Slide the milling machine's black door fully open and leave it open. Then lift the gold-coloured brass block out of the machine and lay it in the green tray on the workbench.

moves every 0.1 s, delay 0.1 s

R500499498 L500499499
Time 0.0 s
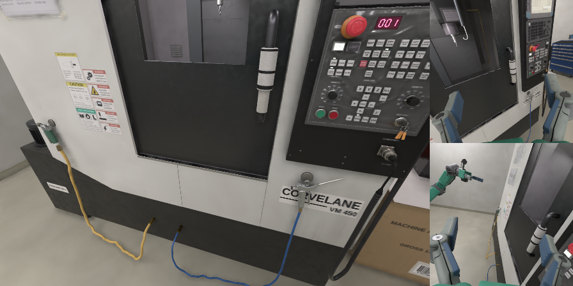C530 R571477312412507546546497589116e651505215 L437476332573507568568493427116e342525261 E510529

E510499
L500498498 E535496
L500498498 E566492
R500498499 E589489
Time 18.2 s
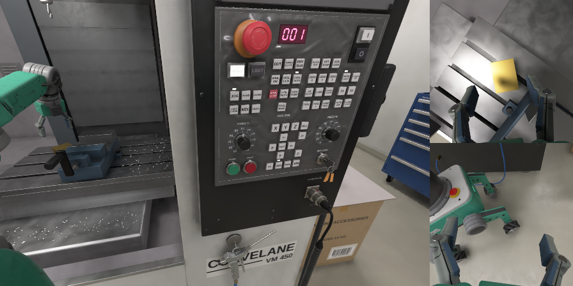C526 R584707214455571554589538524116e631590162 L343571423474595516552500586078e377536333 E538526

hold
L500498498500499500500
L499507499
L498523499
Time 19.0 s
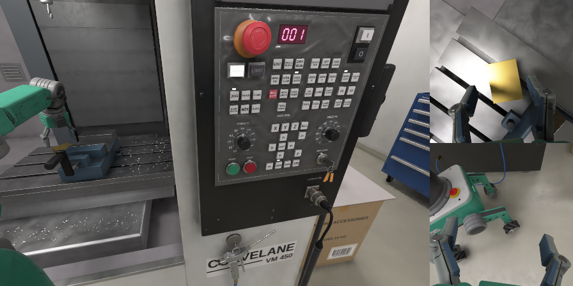C526 R584707214455571554589538524116e631590162 L342585423473595516552500586078e376540332 E538526

L498514499
L498513499
L499510499
hold
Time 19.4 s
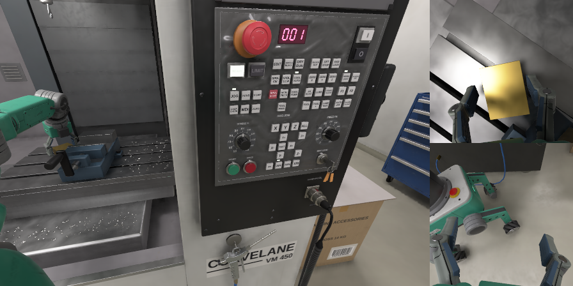C526 R584707214455571554589538524116e631590162 L341594424473595516552501585078e377542333 E538526

L501498498
L501497498500500500460
L500498498500500500460
L500498498500500500460
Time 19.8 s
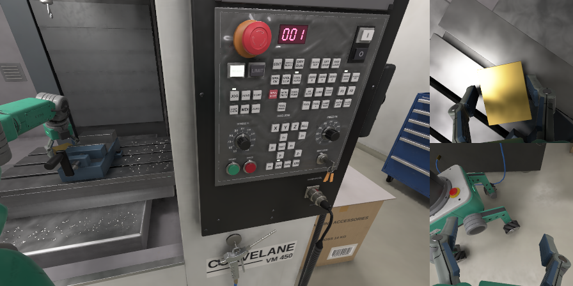C526 R584707214455571554589538524116e631590162 L341595424474595516552501585078e377541334 E538526

hold
L501497497501500500460
L500497496500500500460
L500497497500500500490
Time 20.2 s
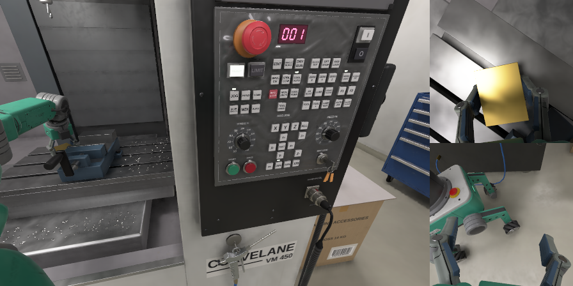C526 R584707214455571554589538524116e631590161 L341595424474595516552500585059e377542333 E538526

L500497497500500500490
L500497497500499500490
hold
hold
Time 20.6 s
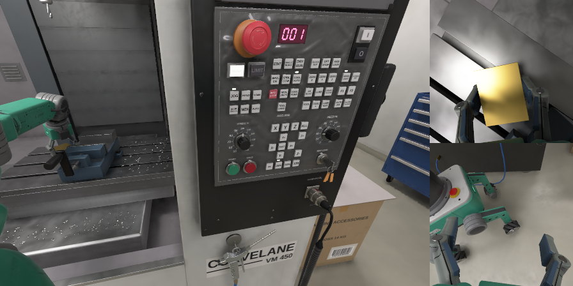C526 R584707214455571554589538524116e631590162 L341595424474595516552500585059e377541333 E538526

hold
hold
hold
L501486497500501501500
L502474496501502501500
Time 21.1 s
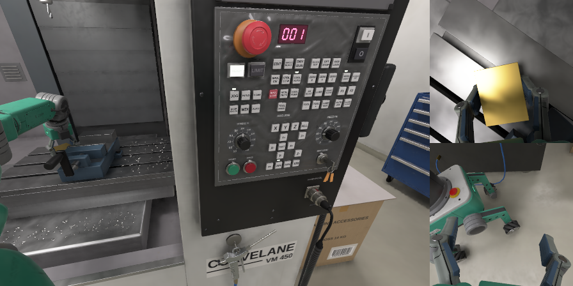C526 R584707213455571554589538524116e631590161 L340594424473595515552501585059e377541333 E538526

L507457496
L510444493
L513438493
L515441492
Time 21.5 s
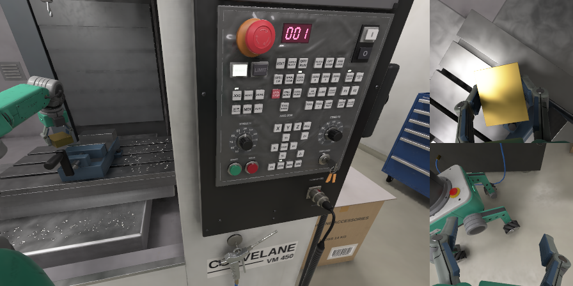C526 R585707213455571554589538524116e632590161 L343579422474595517553500585059e376540330 E538526

L520446492500502500500
L527451492500504500500
L537458492500509500500
L544465492500514500500
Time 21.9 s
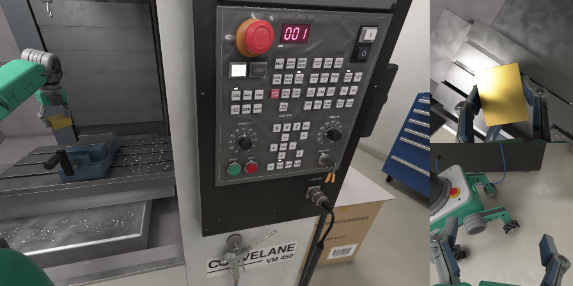C526 R585707213455571554589538524116e632590161 L351560420474595518557500583059e376536330 E538526

L548472493500516500500
L550476493500515500500
L551478493500515500500
L548478493500514500500
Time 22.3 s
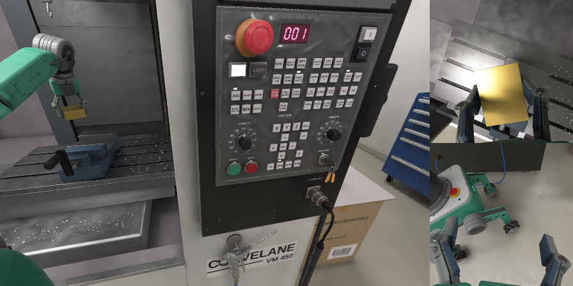C526 R585707213455571554589538524116e632590161 L371551418478595523573500568059e375536329 E538526

L530483494500509500500
L512490496
L503494497500501499500
hold
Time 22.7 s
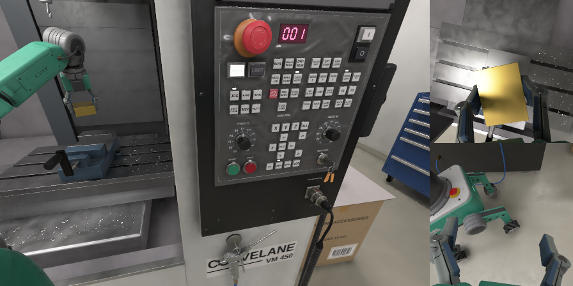C526 R584707213455571554589538524116e631590161 L381548417481595525580501560059e375535330 E538526

hold
hold
L502491496
L502490495
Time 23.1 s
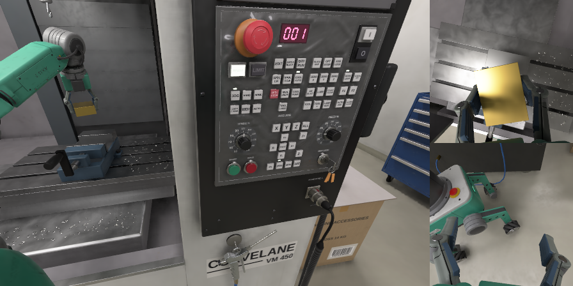C526 R584707213455571554589538524116e632590161 L381548417481595525580500560059e375535330 E538526

L503491495
hold
L501493497
hold
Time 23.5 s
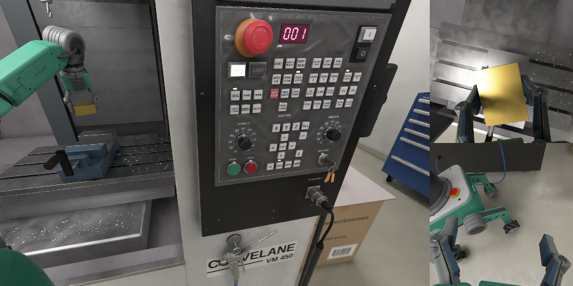C526 R584707213455571554589538524116e632590161 L381547417481595525580500560059e375535330 E538526

hold
E493499
E471499
E439498
E405497
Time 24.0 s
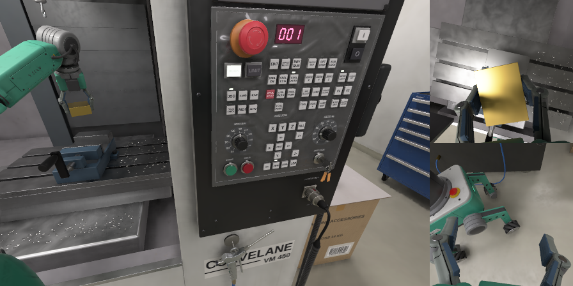C526 R585707216453571552588538527116e634590166 L375547413480595524578500563059e372535325 E536526

E378495
E363495
E362495
E376496
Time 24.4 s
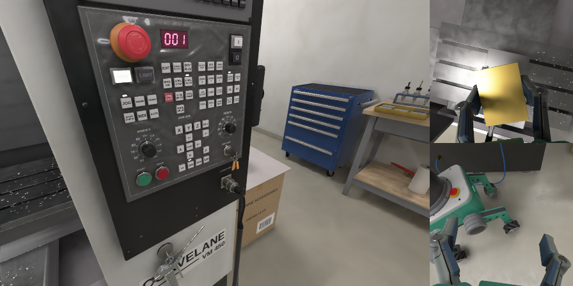C525 R578707262433571520561538569116e646591245 L296548321470595510534500594059e339535245 E505525

E402497
E438498
hold
hold
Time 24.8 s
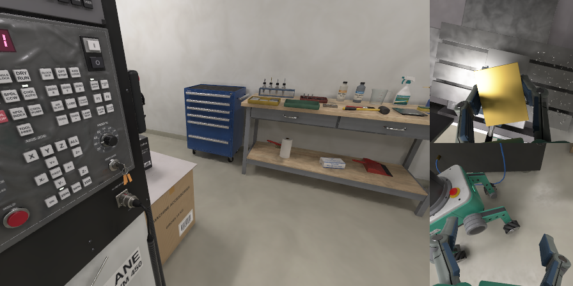C524 R559708290430571493530538587116e628591299 L276548237469595498496500600059e344535183 E482524

hold
hold
hold
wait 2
B499498500
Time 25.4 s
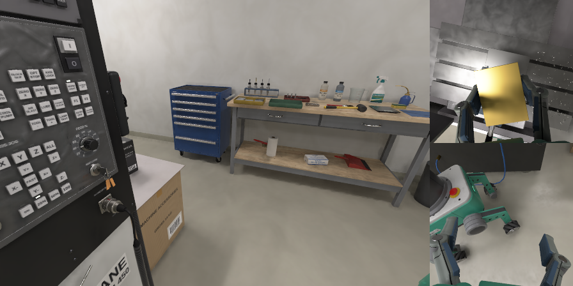C524 R556708292431571490527538589116e625591304 L275548228469595497492500600059e346536176 E480524

B497495500
B495490500
B493484500
B491479500
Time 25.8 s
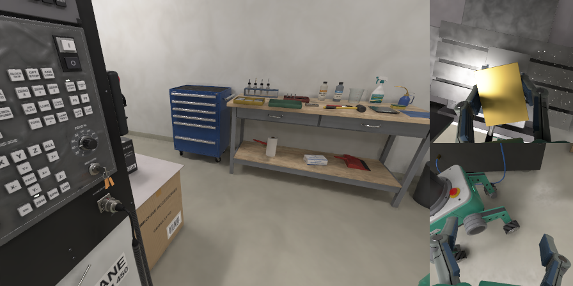C524 R557708292431572490527538589116e626591305 L276548228469595497492500600059e347536177 E480524

B489475500
B487471500
B484467500
B482463500
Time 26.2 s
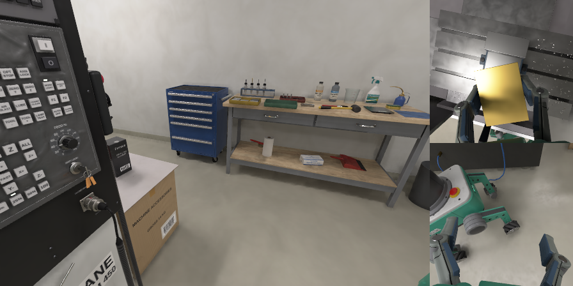C524 R557708292431571490527538589116e626591305 L277548228469595497492500600059e347536176 E480524

B481459500
B479455500
B478452501
B476448501
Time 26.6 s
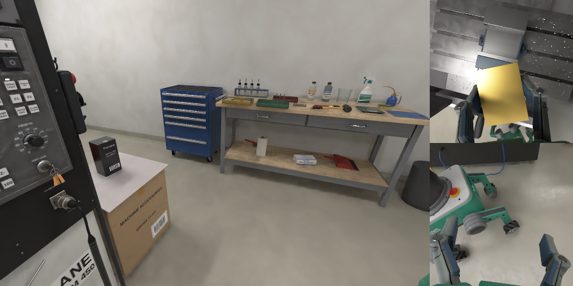C524 R557708292431571490527538589116e626591305 L276548228469595497492500600059e347536176 E480524

B475445500
B473442500
B473441500
B471438500
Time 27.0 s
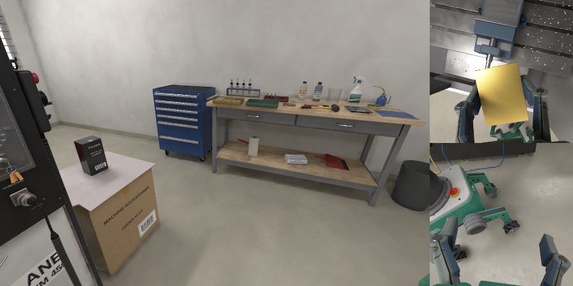C524 R557708292431571490527538589116e626591305 L276548228469595497492500600059e347536176 E480524

B470436500
B470434500
B469434500
B469434501
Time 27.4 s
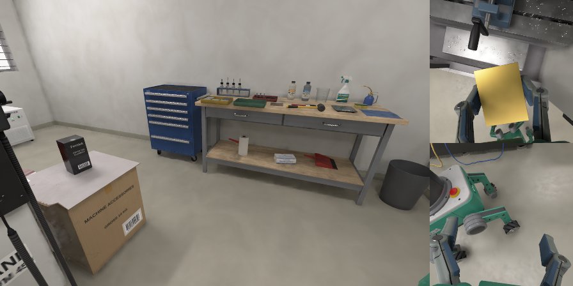C524 R557708292431571490527538589116e626591305 L276548228469595497492500600059e347536177 E480524

B469432501
B469433500
B469434500
B469434500
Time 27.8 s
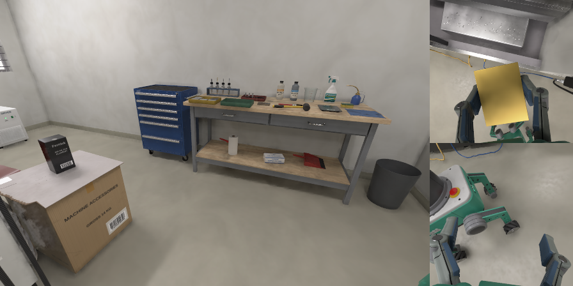C524 R556708292431571490527538589116e625591304 L276548228469595497492500600059e346536176 E480524

B470434500
B470436500
B471438500
B472439500
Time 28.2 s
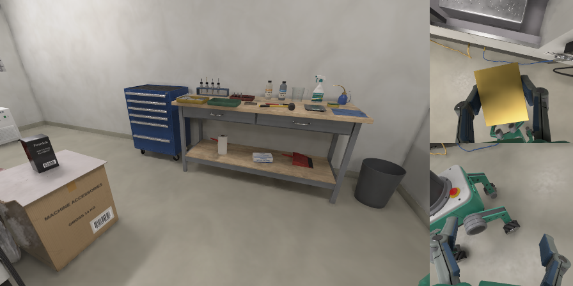C524 R556708292431571490527538589116e625591304 L276548228469595497492500600059e346536176 E480524

B473441501
B474444501
L503494499 B475447500
B477450500
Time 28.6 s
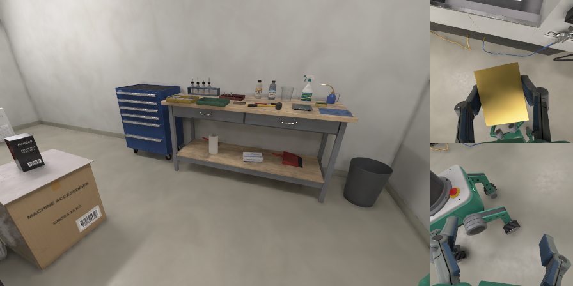C524 R556708292431571490527538589116e625591304 L275548228469595497492500600059e346536176 E480524

B479453500
B480457500
B482462500
B484465500
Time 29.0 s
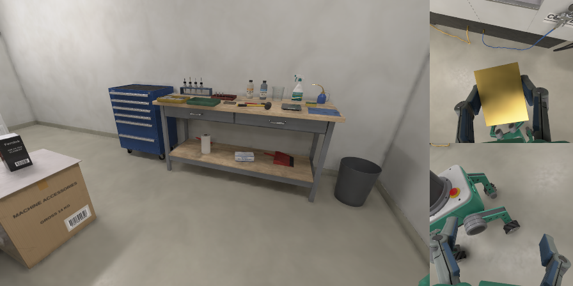C524 R555708292430571490527538589116e626591304 L275548228469595497492500600059e347536176 E480524

B486469500
B487473500
B490479500
B492483500
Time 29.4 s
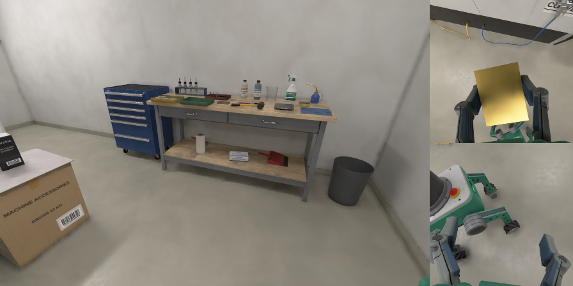C524 R555708292430571490527538589116e624591304 L275548228469595497492500600059e345536176 E480524

B494488500
B496492500
hold
B502499500
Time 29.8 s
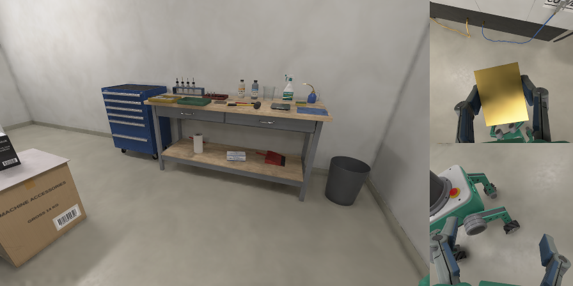C524 R555708292430571490527538589116e624591304 L275548228469595497492500600059e345536176 E480524

B506500499
B510499497
B513499496
B517498495
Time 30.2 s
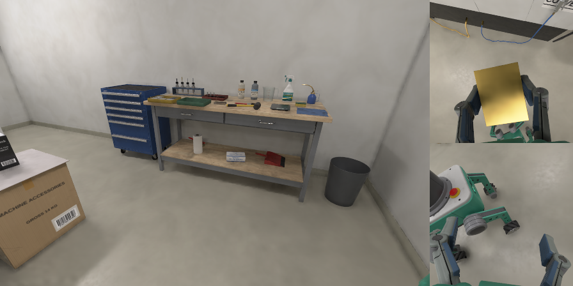C524 R556708292431571491527538589116e625591305 L275548228469595497492500600059e346536177 E480524

B520497494
B524497493
B528497491
B531497490
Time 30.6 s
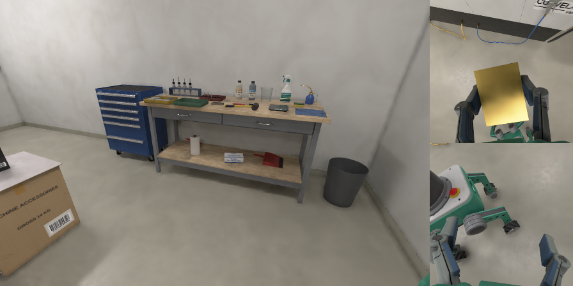C524 R556708292431571490527538589116e625591305 L276548228469595497492500600059e346536177 E480524

B534496490
B538496489
B542495487
B544495486
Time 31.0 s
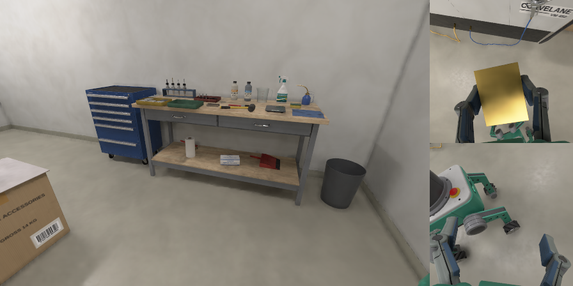C524 R556708292431571491527538589116e625591305 L276548228469595497492500600059e346536177 E480524

B547494486
B550494485
B554493484
B556493483
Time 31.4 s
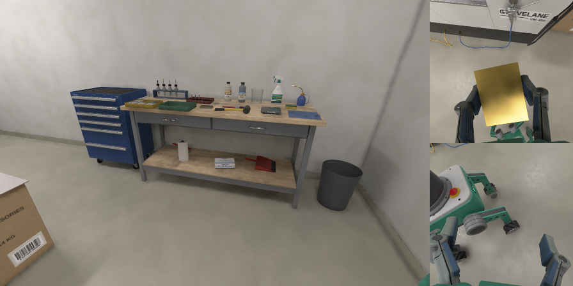C524 R556708292431571491527538589116e625591305 L276548228469595497492500600059e346536177 E480524

B558492482
B560492482
B563492481
B565492480
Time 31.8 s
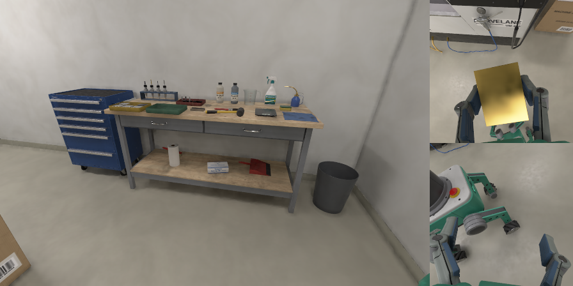C524 R556708292431571490527538589116e625591305 L276548228469595497492500600059e346536177 E480524

B566492480
B568491480
B570491479
B572491478
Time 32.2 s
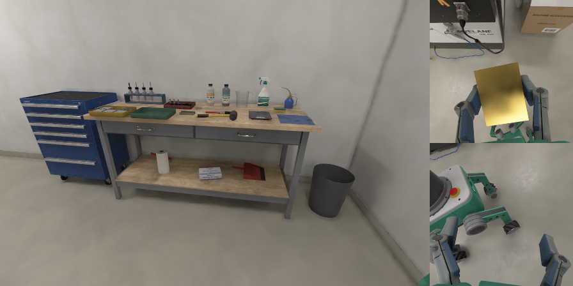C524 R556708292431571490527538589116e625591305 L276548228469595497492500600059e346536177 E480524

B573491478
B573490478
B574490477
B575490477
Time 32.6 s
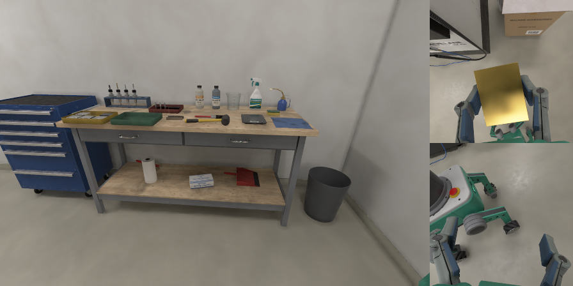C524 R556708292431571490527538589116e626591304 L276548228469595497492500600059e347535176 E480524

B575490477
B575490477
B576490477
B575491478
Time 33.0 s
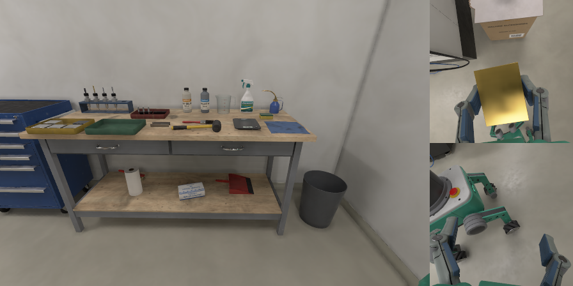C524 R556708292431571490527538589116e625591305 L276548228469595497492500600059e346536176 E480524

B575491478
B574490477
B573490477
B572490478
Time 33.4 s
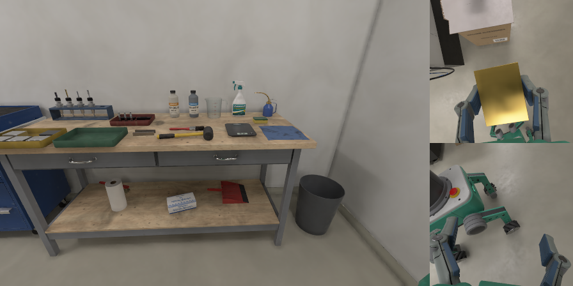C524 R556708292431571490527538589116e626591304 L276548228469595497492500600059e347536176 E480524

B572491478
B571491479
B569491479
B566491480
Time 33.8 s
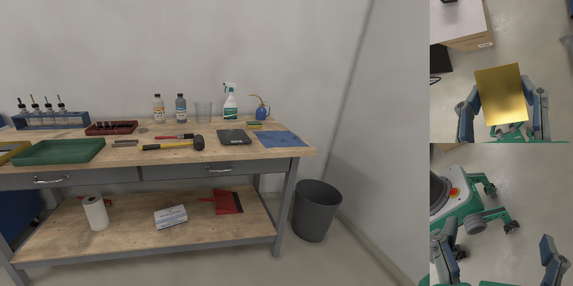C524 R556708292431571490527538589116e625591304 L276548228469595497492500600059e346536176 E480524

B565492480
B564492481
B561492482
B559493482
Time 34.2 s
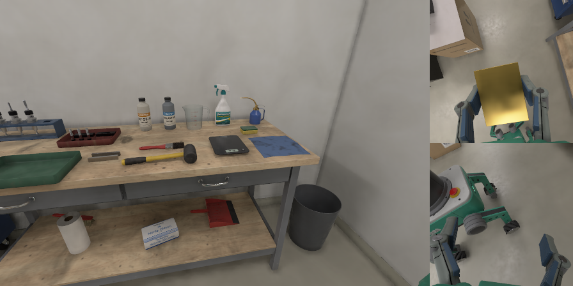C524 R556708292431571490527538589116e625591304 L276548228469595497492500600059e346536176 E480524

B557493482
B554493483
B551493485
B548494486
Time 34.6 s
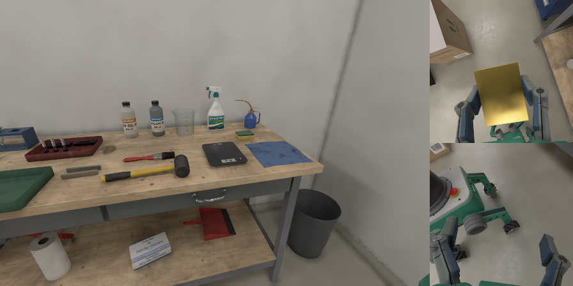C524 R556708292431571490527538589116e625591306 L276548228469595497492501600059e346536179 E480524

B545495486
B542495487
B539495488
B535496489
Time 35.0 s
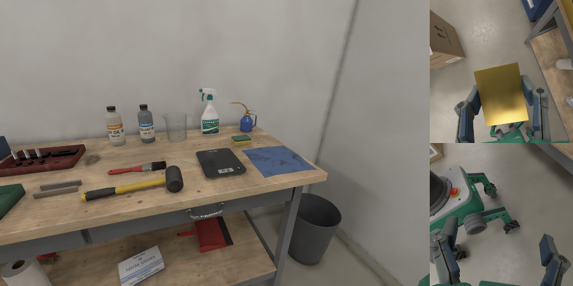C524 R556708292431571490527538589116e625591304 L276548228469595497492500600059e346536176 E480524

B532497490
B529497492
B525497493
B522497493
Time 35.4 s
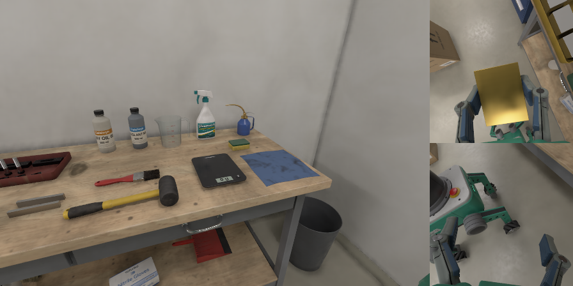C524 R556708292431571490527538589116e625591304 L276548228469595497492500600059e346536176 E480524

B518498494
B514498496
B510499497
B506499498
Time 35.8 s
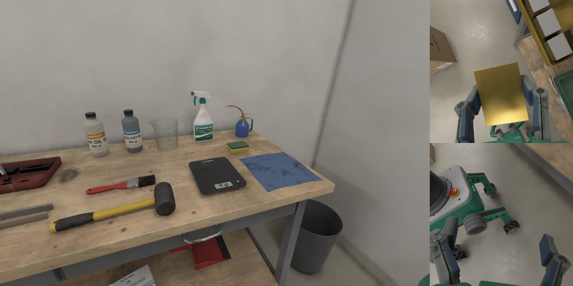C524 R556708292431571490527538589116e625591304 L276548228469595497492501600059e346536176 E480524

hold
hold
hold
hold
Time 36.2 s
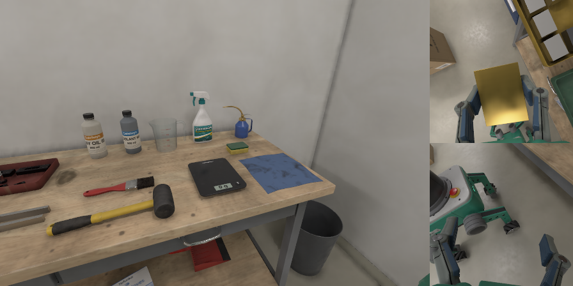C524 R556708292431571490527538589116e625591304 L275548228469595497492500600059e346536176 E480524

hold
E506500
E526502
E557505
E590509
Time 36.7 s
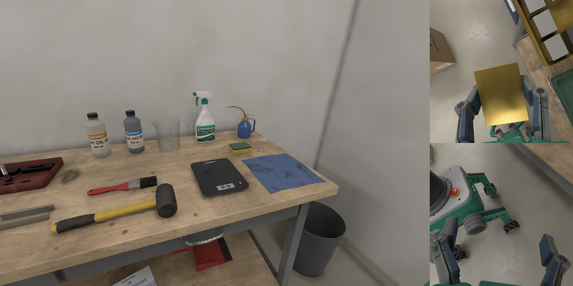C524 R558708290430571493529538588116e627591300 L276548235469595498495500600059e345536181 E482524

E618512
E636514
E641514
E633513
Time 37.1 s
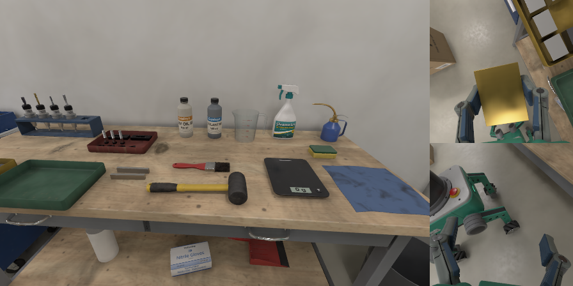C527 R580707258434571524565538566116e647590237 L301547331471595512539500592059e340534253 E508527

E611511
E579508
hold
hold
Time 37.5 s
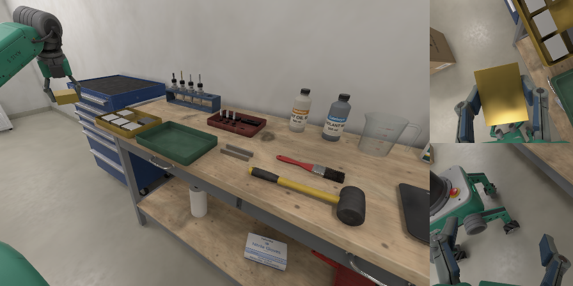C530 R585705215454571553589538526116e633589163 L378546415481595525579500561059e373533328 E537530

hold
hold
hold
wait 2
L520500497500507500500
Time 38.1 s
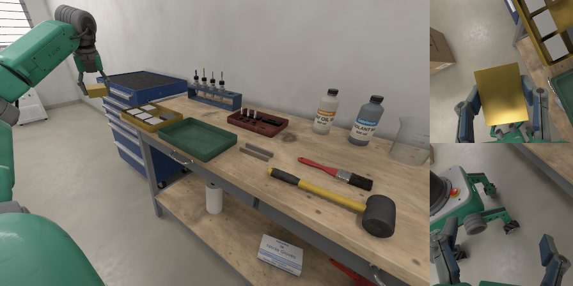C530 R584705209458571556590538520116e628589155 L391545423482595526583500556059e381533336 E541530

L539507498500515500500
L547510499500518500500
L547510499500518500500
L546510498500518499500
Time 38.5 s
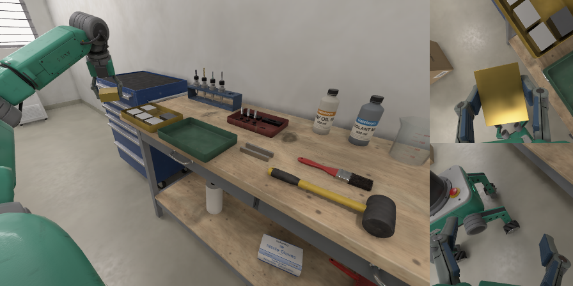C530 R584705209458571556590538520116e628588155 L404550423487595528592501540059e381533337 E541530

L547510498500518499500
L547510498500518499500
L546509498500518500500
L546509498500518500500
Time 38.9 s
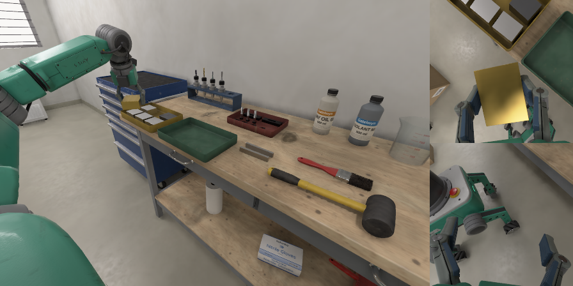C530 R584705209458571556590538520116e628589155 L424557424495595531599501515059e384531339 E541530

L546509498500518499500
L545509499501518499500
L545510499501518499500
L546510498500517499500
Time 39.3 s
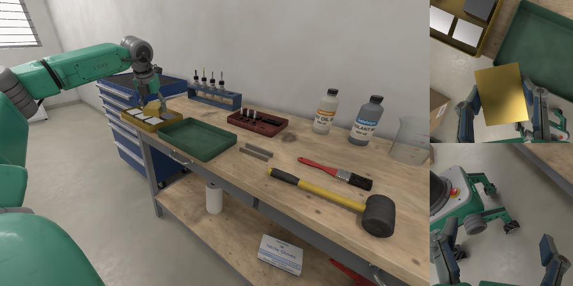C530 R583705209458571556590538520116e628589155 L444564425503595531599501488059e389527342 E541530

L546509498500517499500
L546509499500518500500
L544509499501518500500
L539513500501516499500
